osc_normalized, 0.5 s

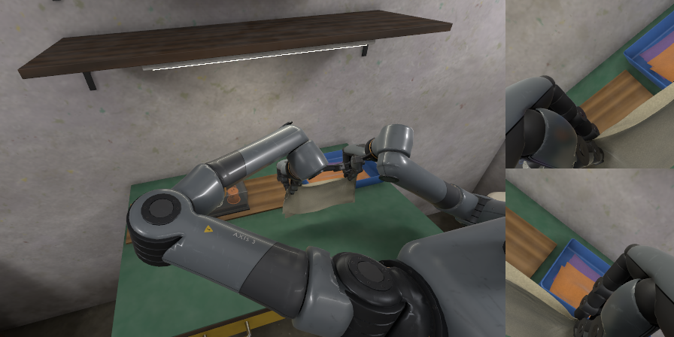R 514 -50 183, 8 1 -100, 100 0 8, 0, tips 17 32 123, 23 46 123, 6 43 123, -14 43 57. L 509 141 176, 8 0 -100, -100 0 -8, 0, tips 16 -39 125, 24 -51 125, 6 -49 125, -14 -43 57. Base. Camera -55 386 715, 78 -18 -61, -25 -97 -4

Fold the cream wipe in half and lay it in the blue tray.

[0.284, -0.392, 0.045, 0.008, -0.045, 0.003, 1.00, 0.000, 0.000, 0.000, 0.000, 0.000, 0.000, 0.000, 0.000, 0.000, 0.000, 0.000, 0.000, 0.285, -0.396, 0.045, -0.005, -0.034, 0.002, 0.99, 0.000, 0.000, 0.000, 0.000, 0.000, 0.000, 0.000, 0.000, 0.000, 0.000, 0.000, 0.000, 0.000, 0.000, 0.000]
